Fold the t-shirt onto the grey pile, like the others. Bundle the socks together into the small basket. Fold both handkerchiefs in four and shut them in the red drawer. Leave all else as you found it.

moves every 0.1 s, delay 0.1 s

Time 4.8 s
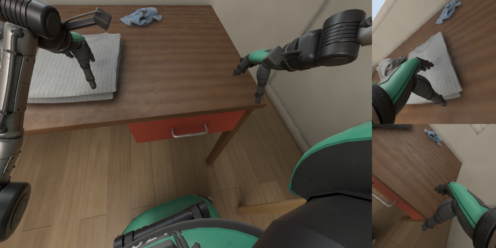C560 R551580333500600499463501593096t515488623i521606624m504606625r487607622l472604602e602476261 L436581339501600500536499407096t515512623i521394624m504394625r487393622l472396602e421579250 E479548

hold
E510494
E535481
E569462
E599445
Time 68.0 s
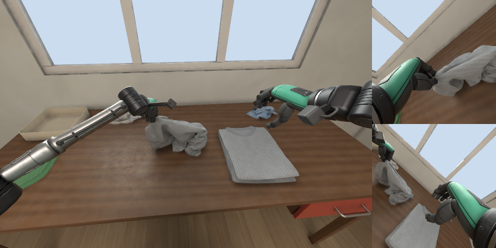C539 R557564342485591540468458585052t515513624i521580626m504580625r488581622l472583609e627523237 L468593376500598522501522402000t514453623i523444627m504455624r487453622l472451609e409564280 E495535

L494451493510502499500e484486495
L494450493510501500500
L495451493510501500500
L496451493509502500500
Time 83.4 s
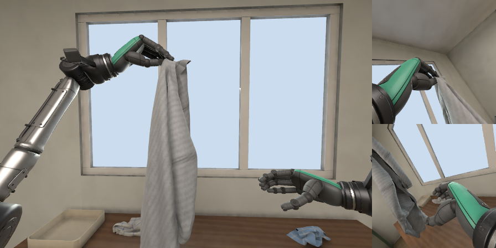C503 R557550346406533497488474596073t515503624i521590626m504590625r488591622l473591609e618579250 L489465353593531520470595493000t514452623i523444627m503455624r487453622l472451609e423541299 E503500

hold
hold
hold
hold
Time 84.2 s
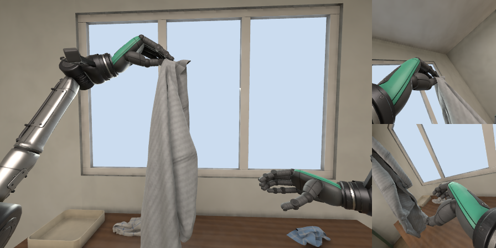C503 R557550346406533497488474596073t515503624i521590626m504590625r488591622l473591609e618579250 L489465353593531520470595493000t514452623i523444627m503455624r487453622l472451609e423541299 E503500

hold
hold
hold
hold
R497507497500501499500t500502500r500498500l499500500
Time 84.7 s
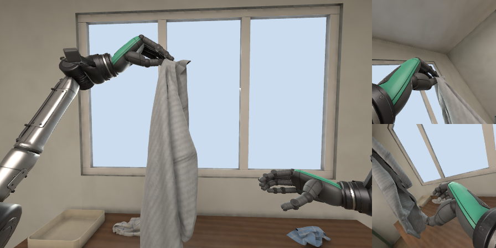C503 R557550346406533497488474596073t515503624i521590626m504590625r488591622l473591609e618579250 L489465353593531520470595493000t514452623i523444627m503455624r487453622l472451609e423541299 E503500

R493516495500503499500t500508500i500497500m500498500
R489526492500505499500t500502500i500499500
R486533490500506499500t500506500i500497500m500497500l500501500
R485536489500506499500t500498500i500499500m500499500
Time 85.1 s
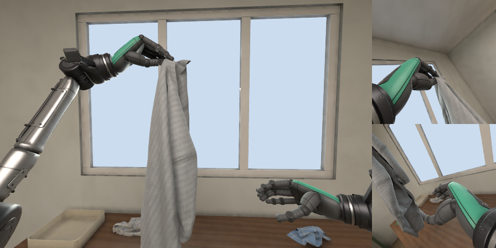C503 R554558343406534502493475596067t515507624i521589626m504589625r488589622l472589609e619580245 L489465353593531520470595493000t514452623i523444627m503455624r487453622l472451609e423541299 E503500

R485537489500505499500e505502478
R485537490500505498500e505500479
R485537490500506498500
R484537490500506499500
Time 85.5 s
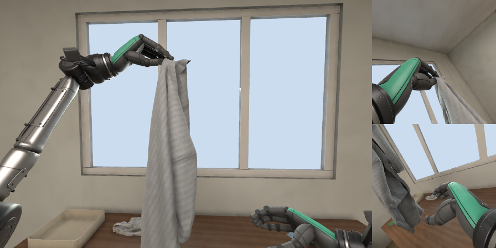C503 R547574339407536510500474597067t515506624i521588626m504588625r488589622l472590609e621581235 L489465353593531520470595493000t514452623i523444627m503455624r487453622l472451609e423541299 E503500

R484537489500506499500
R485537489500506498500
R486536490500506498500
R487531492499505499500
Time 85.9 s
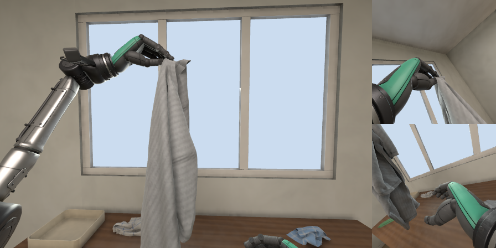C503 R541591335409538519509474596067t515506624i521588626m504588625r488589622l472590609e622582229 L489465353593531520470595493000t514452623i523444627m503455624r487453622l472451609e423541299 E503500

R489526493499504499500
R489522493500503499500e498506498
R489526492500504499500e481542483
R489533491500506498500e467560472
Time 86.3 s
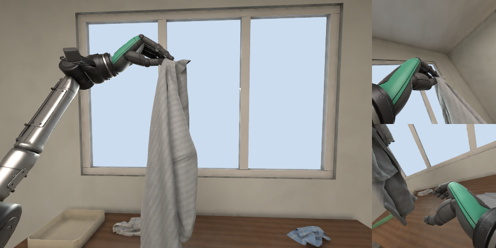C503 R535602332411539523514474596067t515506624i521588626m504588625r488589622l472590609e623580229 L488465353593531520470595493000t514452623i523444627m503455624r487453622l472451609e423541298 E503500

R491531492500507498500e467549474
R492524494500505499500e473532481
R494514496e484518489
R497506498500501499500e493507496
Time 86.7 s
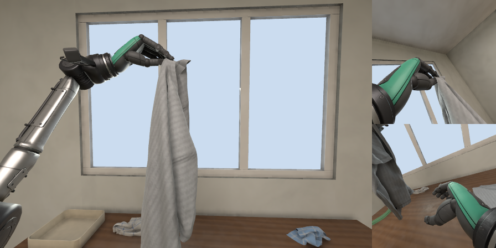C503 R531614329414540530521475594067t515506624i521588626m504588625r488589622l472590609e610600219 L489465353593531520470595493000t514452623i523444627m503455624r487453622l472451609e423541299 E503500

R500501500e499502499
hold
hold
hold
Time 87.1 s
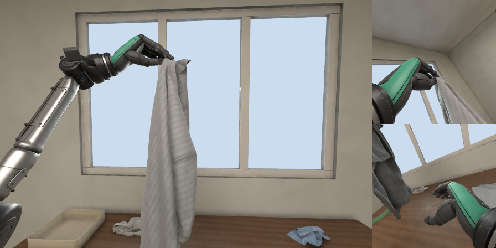C503 R531614329414541531521474594067t515506624i521588626m504588625r488589622l472590609e609602218 L489464353593531520470595493000t514452623i523444627m503455624r487453622l472451609e423541299 E503500

hold
R500499499
hold
hold
hold
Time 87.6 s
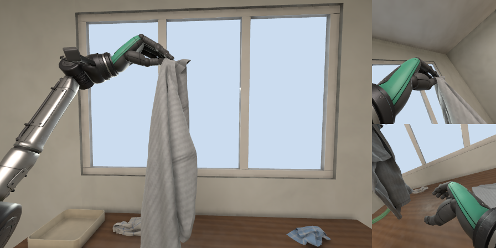C503 R531614329414541531521474594067t515506624i521588626m504588625r488589622l472590609e609602218 L489464353593531520470595493000t514452623i523444627m503455624r487453622l472451609e423541299 E503500

hold
hold
E500504
E500522
E500552
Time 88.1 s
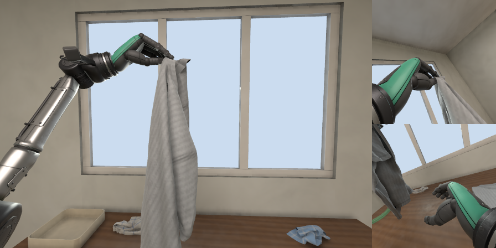C504 R531614329414541531521474594067t515506624i521588626m504588625r488589622l472590609e609601218 L489464353593531520470595493000t514452623i523444627m503455624r487453622l472451609e423541299 E503500

E500584
E500603
E500603
E500581
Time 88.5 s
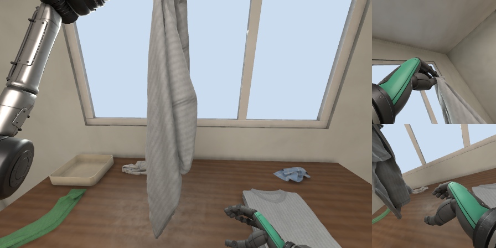C524 R531605328414541530521474594067t515506624i521588626m504588625r488589622l472590609e609593217 L488456353593531521470595493000t514452623i523444627m503455624r487453622l472451609e423532298 E503520

hold
hold
hold
hold
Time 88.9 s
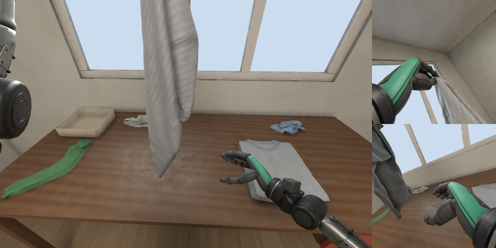C536 R531600329414541530521474594067t515506624i521588626m504588625r488589622l472590609e609588219 L488451354593531521470595493000t514452623i523444627m503455624r487453622l472451609e423527299 E503533

hold
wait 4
Re508491506
Re513485509
Re512486509
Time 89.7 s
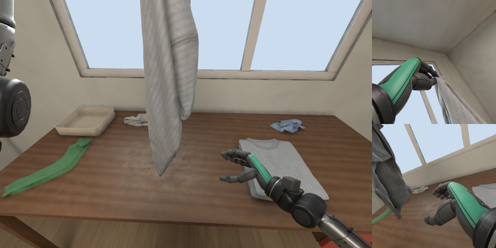C536 R531600330414541530521474594067t515506624i521588626m504588625r488589622l472590609e610586220 L488450354593531521470595493000t514452623i523444627m503455624r487453622l472451609e423527299 E503533

R500499501e509489508
Re508490507
Re507490506
Re506492505
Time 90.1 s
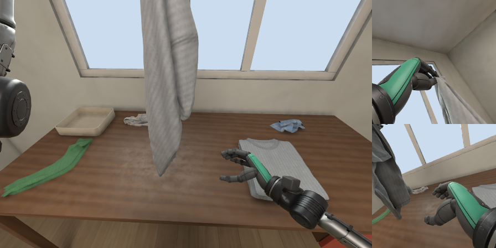C536 R531600330414541530520474594067t515506624i521588626m504588625r488589622l472590609e615581223 L488451354593531521470595493000t514452623i523444627m503455624r487453622l472451609e423527299 E503533

Re506492505
Re505493504
Re505492504
Rm500499500e505492505
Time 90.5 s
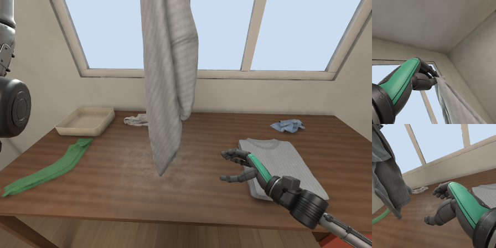C536 R531600330414541530520474594067t515506624i521588626m504588625r488589622l472590609e617578225 L488451354593531521470595493000t514452623i523444627m503455624r487453622l472451609e423527299 E503533

R496500498500501501500t500501500i500501500r500496500l500497500
R490501496499502502500t500510500i500496500m500497500e496507499
R481503493498504503500t500503500i500498500r500498500l500498500e490514498
R474505492497505504500t500507500i500497500m500497500r500499500
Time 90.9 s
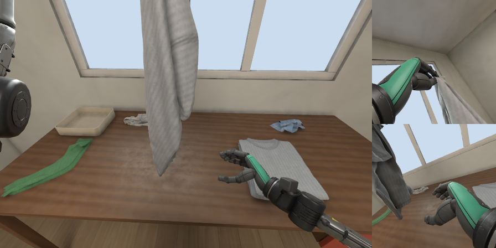C536 R528600329414540530522475594064t515508624i521587626m504587625r488586622l473587609e617578226 L488451354593531521470595493000t514452623i523444627m503455624r487453622l472451609e423527299 E503533

R469506492497506505500t500498500m500499500
R468506494497506505500t500498500
R469506495497506504500
R470506497496506504500
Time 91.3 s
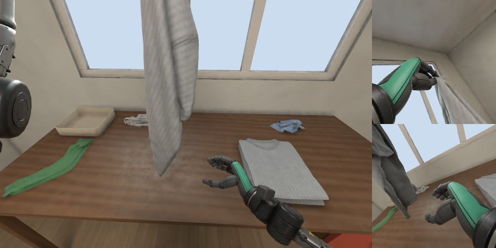C536 R516603326414536536531481593059t515511625i521584626m504585625r488585622l472587609e608589225 L488451354593531521470595493000t514452623i523444627m503455624r487453622l472451609e423527299 E503533

R470506498496506505500e467526499
R470505499497506505500e465524498
R470506500497505504500
R470505502498504503500
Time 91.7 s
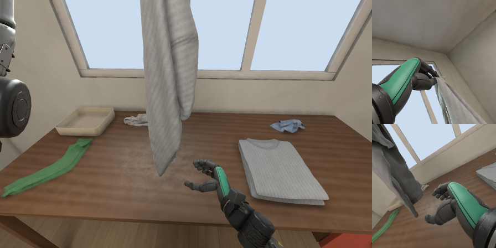C536 R503605325415532542540489591060t515510624i521584626m504585625r488585622l472587609e593601223 L488451354593531521470595493000t514452623i523444627m503455624r487453622l472451609e423527299 E503533

R470505504
R471505507
R472505511e474508514
R473506514e475507517
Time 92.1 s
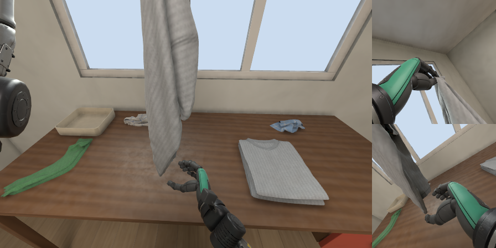C536 R490607327416531544544491589060t515510624i521584626m504585625r488585622l472587609e579607225 L488451354593531521470595493000t514452623i523444627m503455624r487453622l472451609e423527299 E503533

R476505513
R482503511
R489501507
hold
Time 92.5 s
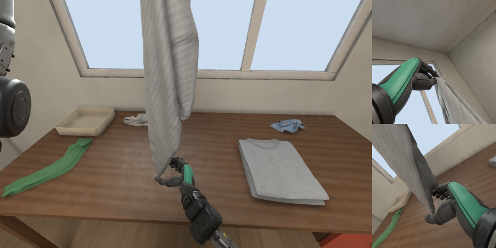C536 R480609333416531544544491589060t515510624i521584626m504585625r488585622l472587609e569610230 L488451354593531521470595493000t514452623i523444627m503455624r487453622l472451609e423527299 E503533

hold
hold
hold
hold
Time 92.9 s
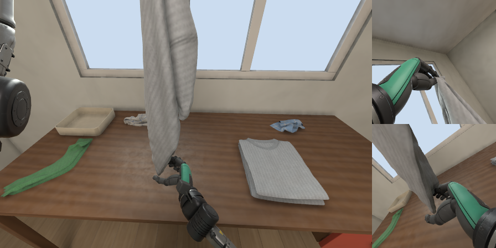C536 R479610334416531544544491589060t515510624i521584626m504585625r488585622l472587609e568610231 L488451354593531521470595493000t514452623i523444627m503455624r487453622l472451609e423527299 E503533

R501501500
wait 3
Rm500499500l500499500
Rt500505500i500496500m500495500r500495500l500495500
Rl500495500
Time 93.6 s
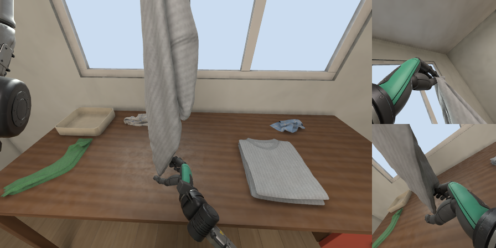C536 R479610334416531544544491589059t515510624i521584626m504584625r488585622l472586609e568610231 L488451354593531521470595493000t514452623i523444627m503455624r487453622l472451609e423527299 E503533

Ri500495500m500495500r500495500l500495500
Rt500504500i500495500m500495500r500495500l500495500
Rt500504500i500495500m500495500r500495500l500495500
Rt500504500i500495500m500495500r500495500l500495500
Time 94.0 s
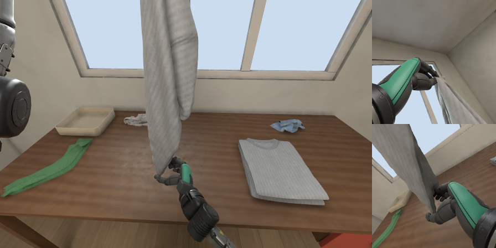C536 R479610334416531544544491589047t515515625i521578626m504577625r488578622l472579609e568610231 L488451354593531521470595493000t514452623i523444627m503455624r487453622l472451609e423527299 E503533

Rt500504500i500494500m500495500r500495500l500495500
Rt500504500i500494500m500495500r500495500l500495500
Rt500504500i500494500m500495500r500495500l500495500
Rt500504500i500494500m500495500r500495500l500495500
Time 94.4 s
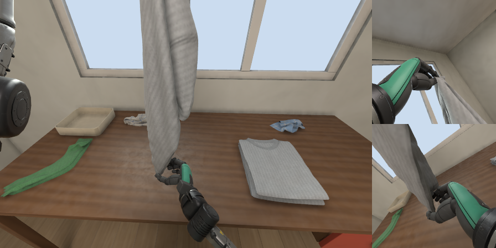C536 R479610334416531544544491589036t515520625i521571626m504571625r488572622l472573609e568610231 L488451354593531521470595493000t514452623i523444627m503455624r487453622l472451609e423527299 E503533

Rt500505500i500494500m500495500r500495500l500495500
Rt500505500i500494500m500495500r500495500l500495500
Rt500505500i500494500m500495500r500495500l500495500
Rt500505500i500494500m500495500r500495500l500495500
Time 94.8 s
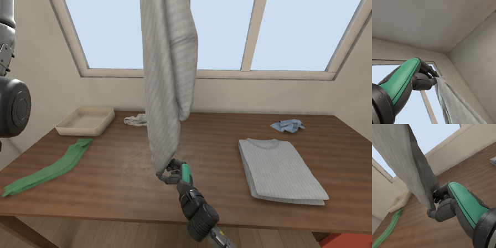C536 R479610334416531544544491589023t515526625i521563626m504565625r488566622l472566609e568610231 L488451354593531521470595493000t514452623i523444627m503455624r487453622l472451609e423527299 E503533

Rt500505500i500494500m500495500r500494500l500495500
Rt500505500i500493500m500495500r500494500l500495500
Rt500505500i500493500m500494500r500494500l500495500
Rt500506500i500493500m500494500r500494500l500495500
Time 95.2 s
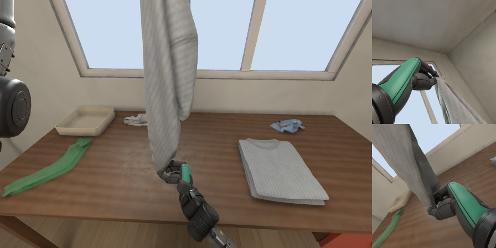C536 R479610334416531544544491589011t515531625i521556626m504558626r488558622l472560609e568610231 L488451354593531521470595493000t514452623i523444627m503455624r487453622l472451609e423527299 E503533

Rt500506500i500493499m500494500r500494500l500495500
Rt500506500i500494498m500494500r500494500l501495500
Rt500506500m500494500r500494500l501494500
Rt500508499m500494499r500495499l500495500
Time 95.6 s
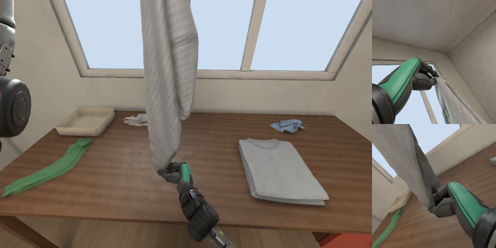C536 R479610334416531544544491589001t515535625i521550626m504552626r488551622l472554609e568610231 L488451354593531521470595493000t514452623i523444627m503455624r487453622l472451609e423527299 E503533

Rt501514495i499493497m501495497l500496500
Rt503531487i498483493m501491495
Rt505543475i497475487m502487492
Rt506546473i497473486m501486492
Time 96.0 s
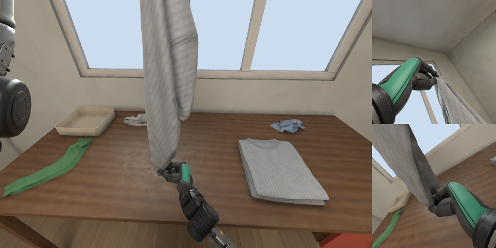C536 R479610334416531544544491589000t515536626i521551626m504550626r488547621l472549609e568610231 L488451354593531521470595493000t514452623i523444627m503455624r487453622l472451609e423527299 E503533

hold
hold
hold
hold
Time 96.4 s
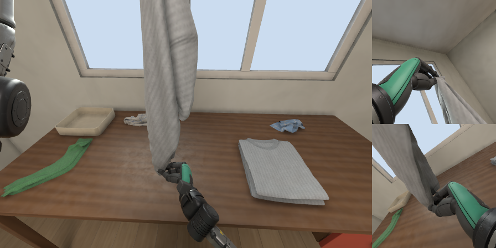C536 R479610334416531544544491589000t516537625i521551626m505550626r488547621l472549609e568610231 L488451354593531521470595493000t514452623i523444627m503455624r487453622l472451609e423527299 E503533

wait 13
R508492498500499498500 L495501499500499501500
R516484495500498495500 L489503500500498502500
R525475494500498491500 L483506500500496502500
R531469493500497488500e547481520 L479509500499495503500e479506493
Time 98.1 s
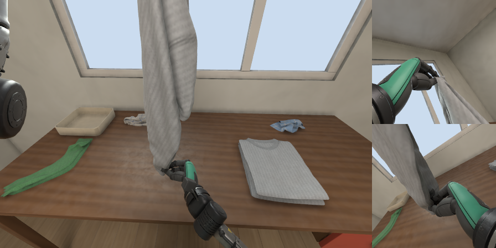C536 R484606332417535543542489590000t516537625i521551626m505550626r488547621l472549609e573609232 L485452354592532523469595492000t514452623i523444627m503455624r487453622l472451609e421527298 E503533

R533465492500496487500 L476511499499494503500
R532464493500495487500 L477513499499494503500
R530464495500495488500 L478515500499495503500
R529463496500496488500 L479515500499495504500
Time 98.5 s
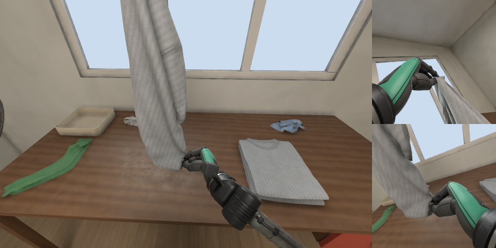C536 R498592329422550539534482592000t516537625i521551626m505550626r488547621l472549609e592599240 L475457354588536531466593488000t514452623i523444627m503455624r487453622l472451609e413531295 E503533

R527462497500496487500e532466521 L480516500499495504500
R525460497500496487500e528464522 L480517499499494503500
R522460498500496487500e522466521 L481518500498494503500
R519460499501497487500e516470520 L481519500498495503500
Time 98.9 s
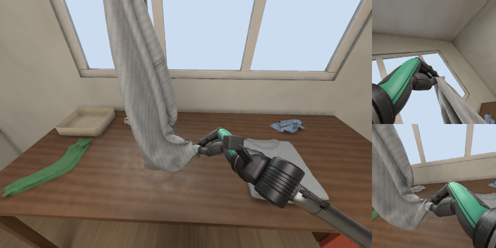C536 R510576328431564535525476594000t516537625i521551626m505550626r488547621l472549609e605586249 L466465355583541537462591484000t514452623i523444627m503455624r487453622l472451609e405536291 E503533

R518459500503498487500 L481521500498496504500
R518458501505499488500 L481523500497496505500
R517457503506500488500 L481526500497495505500
R517456504506500487500 L481528500497495505500
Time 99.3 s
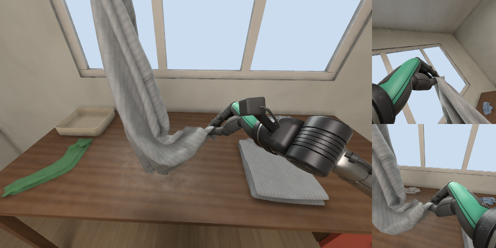C536 R518559328443574537517467593000t516537625i521551626m505550626r488547621l472549609e611574257 L457475355578547542459588478000t514452623i523444627m503455624r487453622l472451609e398541286 E503533

R516455505506500487500 L481530500497496506500
R515455507507500487500 L482531500497496506500e484510482
R513454508507500488500 L483533500496496505500e483510479
R511454508506500488500 L485534500496496505500
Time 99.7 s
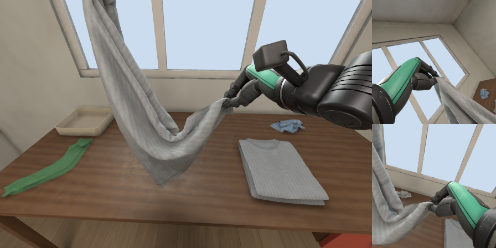C536 R525540332458579545510455589000t516537625i521551626m505550626r488547621l472549609e611563265 L449489355571555545454584471000t514452623i523444627m503455624r487453622l472451609e391546278 E503533

R509455507506501488500 L488534500497496505500
R508455507506501488500 L490534500497496505500
R505455508507500488500 L493534500497496505500
R502455507507501488500e488468518 L497533500497496505500
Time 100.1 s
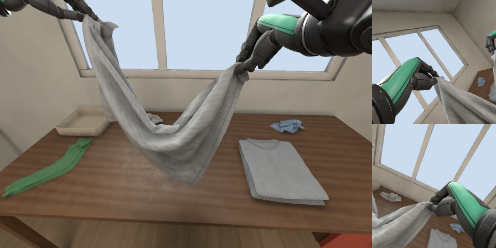C536 R530521335473581552501446584000t517537625i521551626m505550626r488547621l472549609e607552275 L444504355564562546450579464000t514452623i523444627m503455624r487453622l472451609e385551270 E503533

R500456506507503491500e487468516 L500533500497498505500
R498457505508504493500e486471514 L503532500497500504500
R496457505508504494500e484472513 L506532499497500503500
R494457506508504495500e482469511 L508533499498500503500
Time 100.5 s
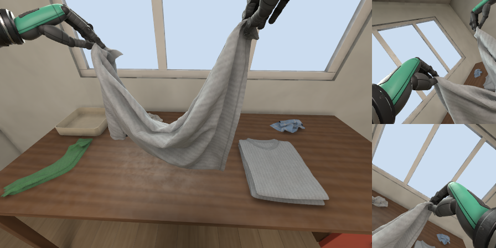C536 R530502339487578561496438578000t517537625i521551626m505550626r488547621l472549609e602538282 L444519355559567545447574459000t514452623i523444627m503455624r487453622l472451609e382555263 E503533

R492456506508505495500 L511533498498500503500
R490457505508505495500 L514533498498500503500e497505490
R488457505508504495500 L516534497498500503500e497505491
R487457506508504495500 L518534497498500503500e498505493
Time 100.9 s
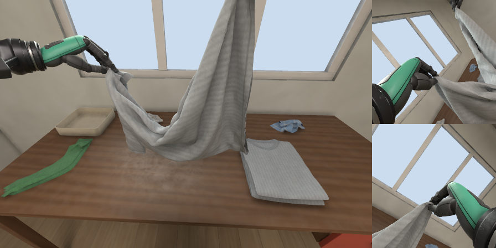C536 R526483342497571570496430571000t517537625i521552626m505550626r488547621l472549609e593525286 L449534355556571544444571457000t514452623i523444627m503455624r487453622l472451609e381558258 E503533

R485457506508505495500 L521535497497500503500e500506496
R483457506508505494500 L524534497497500503500e502506499
R480457506508504494500 L527535497498500503500e503507500
R479458506508504495500 L528534496498500502500e504508502
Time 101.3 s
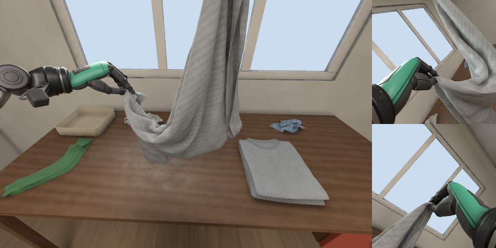C536 R520464345508563577494423564000t517537625i521552626m505550626r488547621l472549609e582511287 L459549353552575541441566454000t514452623i523444627m503455624r487453622l472451609e381560256 E503533

R482466504507503496500 L524528496498500502500e504507503
R487476503505502497500 L518520498e503505503
R493486502503501499500 L510509499
R498496501502501500500
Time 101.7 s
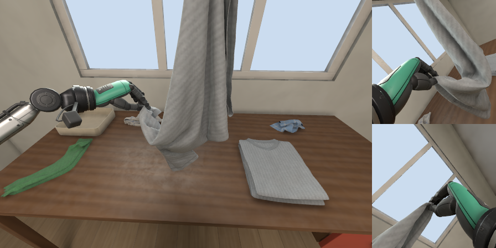C536 R513451347515556581493419558000t517537625i521552626m505550626r488547621l472549609e572501286 L468560352551577539439564453000t514452623i523444627m503455624r487453622l472451609e382563257 E503533

hold
R501500499
hold
R500499499
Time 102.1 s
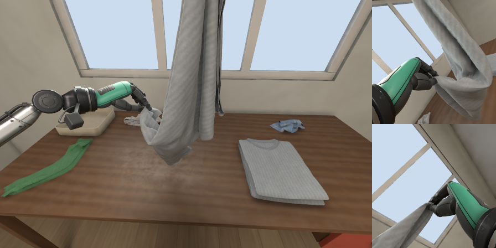C536 R513451347516555582493418557000t517537625i521552626m505550626r488547621l472549609e571501286 L468560352551577539439564453000t514452623i523444627m503455624r487453622l472451609e382563257 E503533

hold
hold
hold
hold
